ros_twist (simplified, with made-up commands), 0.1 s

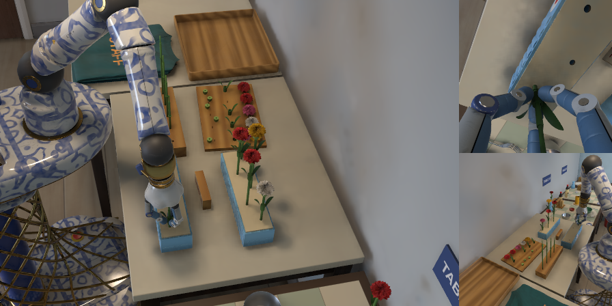R 193 -411 93, 6 -2 -100, 94 -34 7, 8, tips 0 -11 147, 11 6 146, -10 7 146. Base. Camera -184 -1195 1225, 40 57 -72, 84 -54 4

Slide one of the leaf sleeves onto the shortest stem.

twist: {linear: {x: -0.004, y: -0.002, z: -0.009}, angular: {x: 0.00, y: 0.00, z: 0.00}}
gripper: {position: 0.000}
thumb: {thumb_x: 0.000, thumb_y: 0.000, thumb_z: 0.000}
index: {index_x: 0.040, index_y: 0.011, index_z: 0.020}
middle: {middle_x: -0.020, middle_y: 0.010, middle_z: 0.019}
cmd_vel: {linear: {x: 0.000, y: 0.000}, angular: {z: 0.00}}
